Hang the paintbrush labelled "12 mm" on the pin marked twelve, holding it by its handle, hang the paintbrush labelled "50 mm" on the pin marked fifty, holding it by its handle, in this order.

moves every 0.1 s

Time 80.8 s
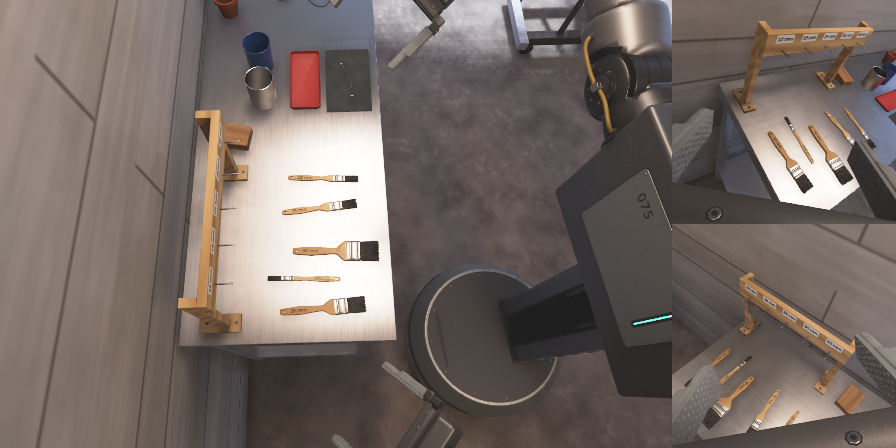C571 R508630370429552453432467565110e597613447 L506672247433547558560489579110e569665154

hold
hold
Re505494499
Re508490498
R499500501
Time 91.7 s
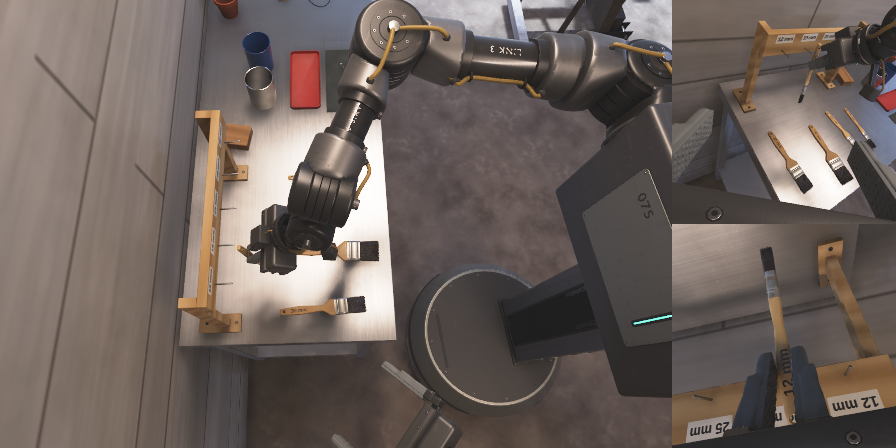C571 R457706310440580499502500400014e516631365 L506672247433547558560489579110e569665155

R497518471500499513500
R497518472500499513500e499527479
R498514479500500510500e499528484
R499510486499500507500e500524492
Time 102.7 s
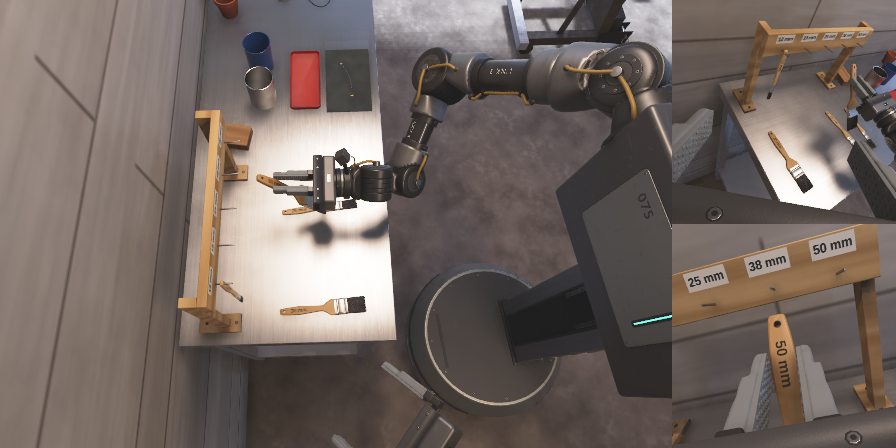C571 R463717355400490498498501600021e556702408 L506671247433547558560489579110e569665155

R486488525499500522500e514520491
R487488525499500521500e510518487
R488489523500500519500e504514484
R491492518500500515500e501510485
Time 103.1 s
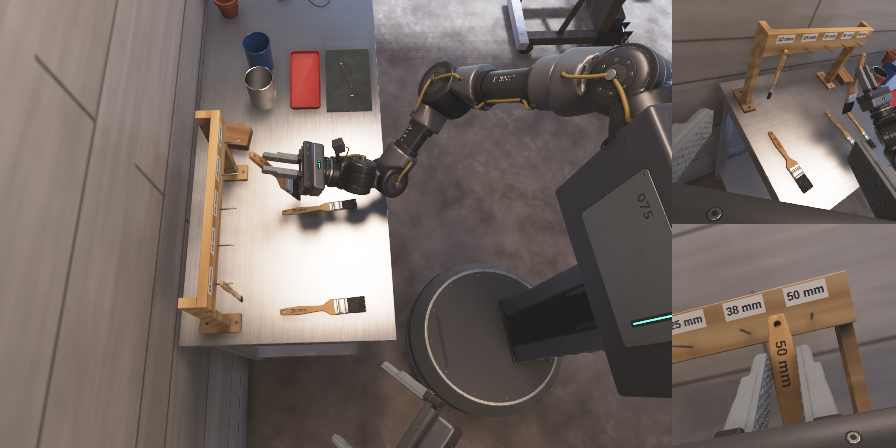C571 R458712365407463498498501600021e560709403 L506672247433547558560489579110e569665155

R494495512500500510500e500508488
R498497506500500505500e501505493
hold
hold
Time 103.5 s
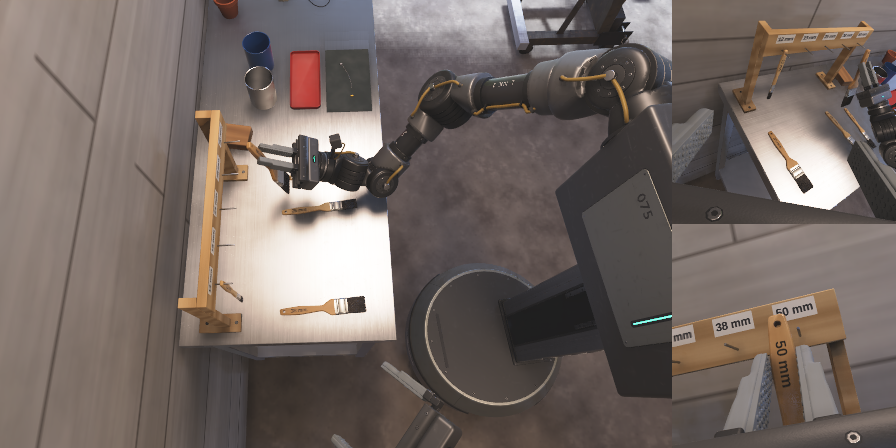C571 R457711368411454498497500600021e560711400 L506672247433547558560489579110e569665155

hold
hold
R497500504
R495500507
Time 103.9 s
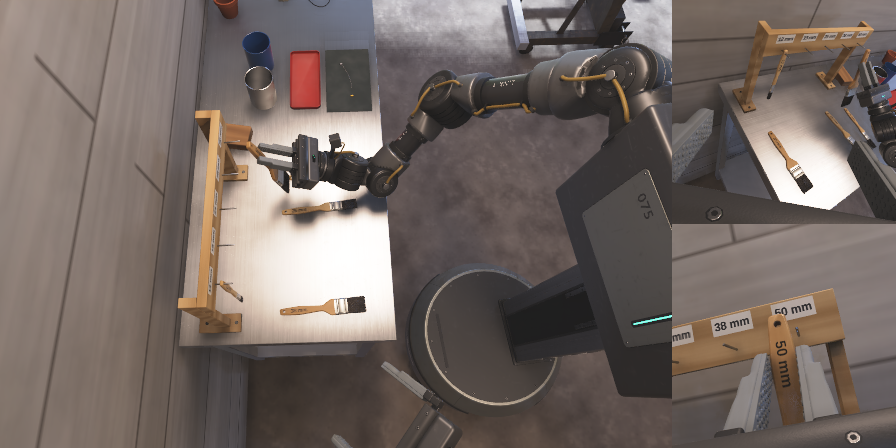C571 R456711369411455498497500600021e560711400 L506672247433547558560489579110e569665155

R493499510e502502500
R493500509e503503500
R493501507
R492501502
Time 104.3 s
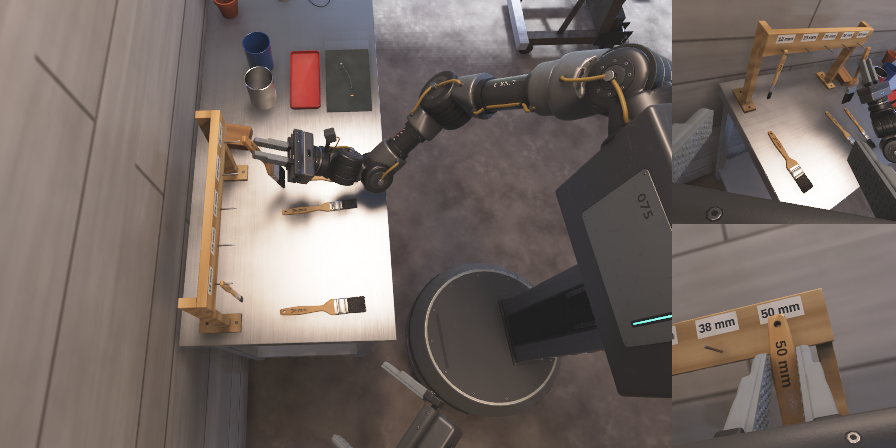C571 R454711372411454498497500600021e560711400 L506672247433547558560489579110e569665155

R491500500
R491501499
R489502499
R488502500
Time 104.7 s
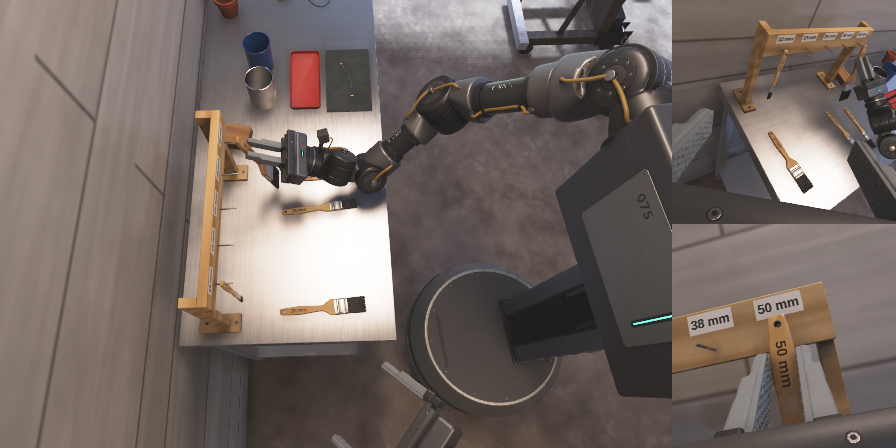C571 R449712372411454498497500600021e558711397 L506672247433547558560489579110e569665155

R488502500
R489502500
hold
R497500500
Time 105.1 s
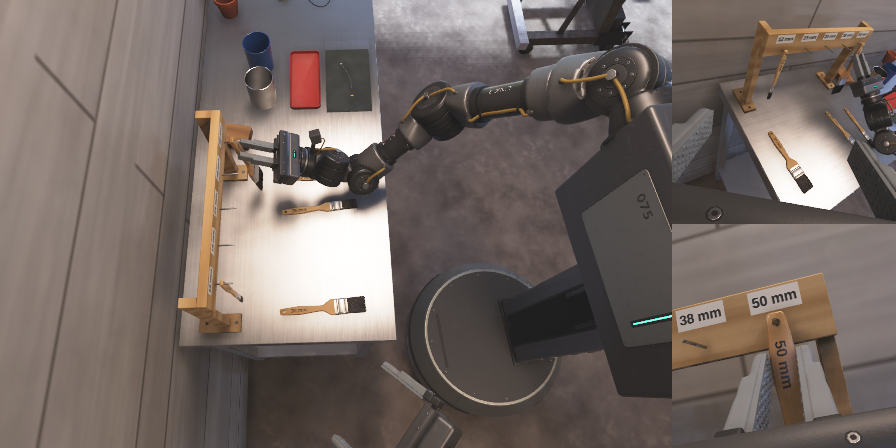C571 R446712372411455498497500600021e556712393 L506672247433547558560489579110e569665155

hold
hold
hold
R497500499
R495500499500500500519
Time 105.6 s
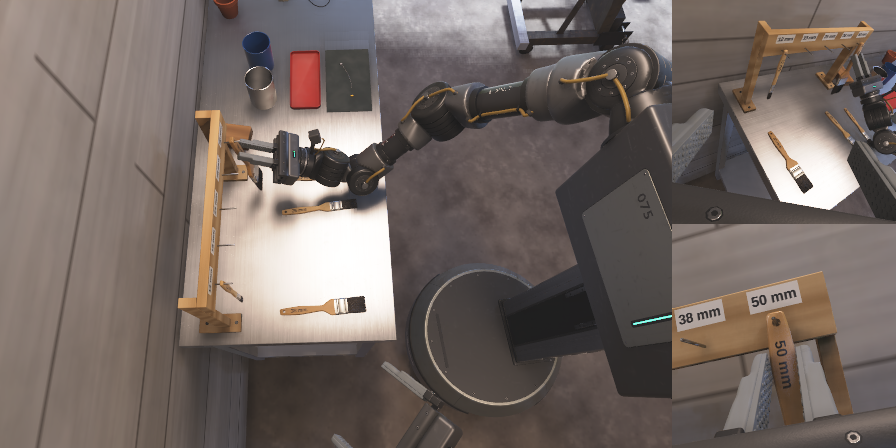C571 R445712372411455498497500600021e555712393 L506672247433547558560489579110e569665155

R495500499
hold
hold
R502500501
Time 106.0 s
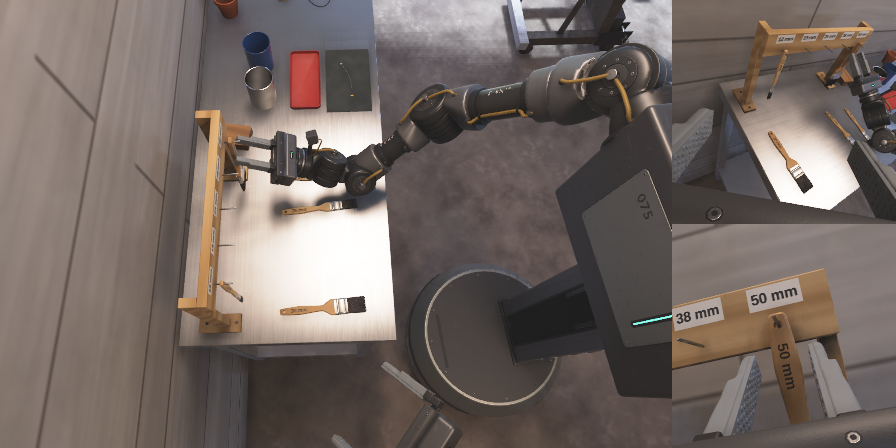C571 R444712372411455498497501600040e554711392 L506672247433547558560489579110e569665155

R508500501500500499500
R516500501500500498504
R529499501500500495500
R540496502500500492516
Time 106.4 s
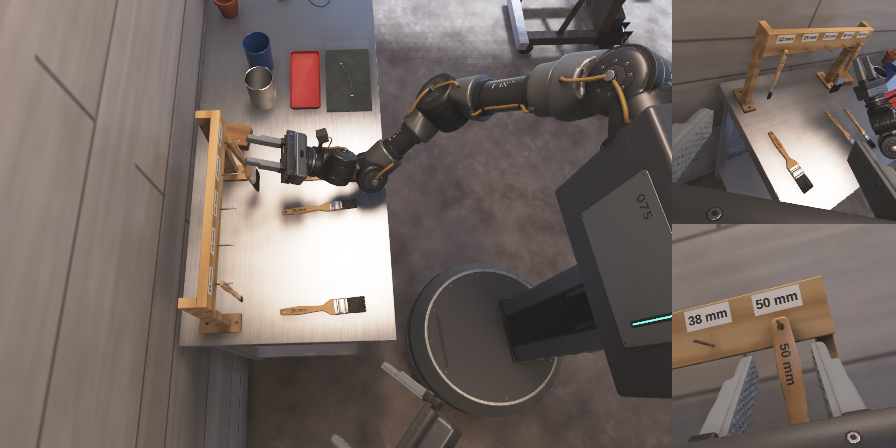C571 R452712372409459498498501600051e559711398 L506672247433547558560488579110e569665155

R544490502500500487500
R542483502501500483516
R536479501501500481500
R530481500501500482506
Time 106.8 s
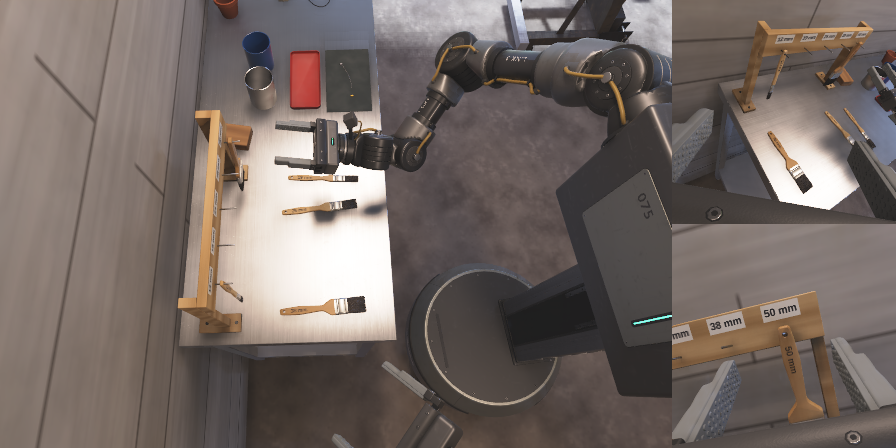C571 R467706373402480499498501600080e569703418 L506671247433547558560489579110e569665155

R521486499501500486500
R513490500501500491500
R506494500
hold
